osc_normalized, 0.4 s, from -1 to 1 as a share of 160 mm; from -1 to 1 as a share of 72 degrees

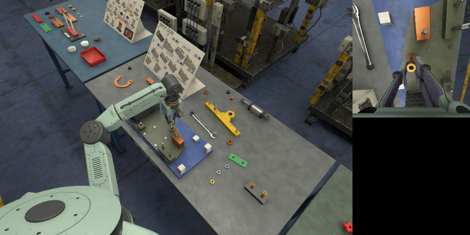R 773 -28 100, 0 0 -100, -76 65 0, 18. Base. Camera 117 -239 1005, 59 17 -79, 28 -96 0

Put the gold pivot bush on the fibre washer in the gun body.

[0.000, 0.001, -0.063, 0.000, 0.000, 0.000, 0.84, 0.000, 0.000, 0.000]
